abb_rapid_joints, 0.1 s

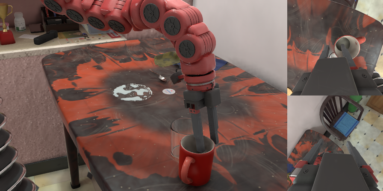R joints 41 33 -32 12 -1 -37 38, 748 -94 1240, 49 6 -87, -21 -96 -19, 80. L joints -33 11 23 15 42 -29 -12, 657 111 803, 23 -11 -97, -41 -91 0, 40. Torso joints 752. Camera 791 -563 1275, -36 81 -46, 91 41 1
T_ROB_R: MoveAbsJ [40.8,32.6,-31.5,11.6,-1.5,-37.0,38.1], vmax, fine, tool0;
T_ROB_R: g_MoveTo 80.0;
T_ROB_L: MoveAbsJ [-32.9,10.7,23.1,15.3,41.6,-28.6,-12.2], vmax, fine, tool0;
T_ROB_L: g_MoveTo 40.0;
Set_torso [752.0];

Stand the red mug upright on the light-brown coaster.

T_ROB_L: g_MoveTo 0.0;
